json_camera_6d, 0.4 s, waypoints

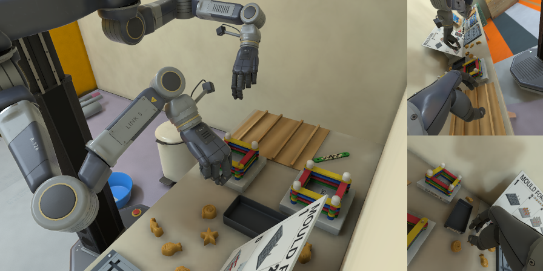R 30 94 688, 7 81 58, 74 35 -58, 11, tips 15 33 125, 24 58 126, 6 58 125, -10 40 64, -21 39 58. L 123 -149 976, 7 81 58, 32 -57 76, 53, tips 15 -13 124, 24 -81 126, 6 -80 125, -10 -41 66, -21 -39 59. Base. Camera 1397, -7 -81 -58
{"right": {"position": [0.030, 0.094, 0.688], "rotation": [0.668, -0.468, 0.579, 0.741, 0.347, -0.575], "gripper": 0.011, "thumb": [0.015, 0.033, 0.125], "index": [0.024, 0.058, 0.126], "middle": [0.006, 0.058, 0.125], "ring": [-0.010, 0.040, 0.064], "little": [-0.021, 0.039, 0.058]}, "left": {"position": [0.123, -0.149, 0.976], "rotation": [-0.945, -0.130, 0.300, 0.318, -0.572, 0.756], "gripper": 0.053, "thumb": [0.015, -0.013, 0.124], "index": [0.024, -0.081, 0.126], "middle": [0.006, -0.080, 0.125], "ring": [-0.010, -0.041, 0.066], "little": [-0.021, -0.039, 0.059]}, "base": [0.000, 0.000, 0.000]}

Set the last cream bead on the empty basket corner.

{"right": {"position": [0.084, 0.045, 0.754], "rotation": [0.665, -0.473, 0.578, 0.743, 0.344, -0.574], "gripper": 0.000, "thumb": [0.015, 0.036, 0.124], "index": [0.023, 0.055, 0.126], "middle": [0.006, 0.057, 0.125], "ring": [-0.010, 0.040, 0.064], "little": [-0.021, 0.039, 0.059]}, "left": {"position": [0.123, -0.149, 0.976], "rotation": [-0.945, -0.131, 0.299, 0.318, -0.571, 0.757], "gripper": 0.053, "thumb": [0.015, -0.013, 0.124], "index": [0.024, -0.081, 0.126], "middle": [0.006, -0.080, 0.125], "ring": [-0.010, -0.041, 0.066], "little": [-0.022, -0.039, 0.059]}, "base": [0.000, 0.000, 0.000]}
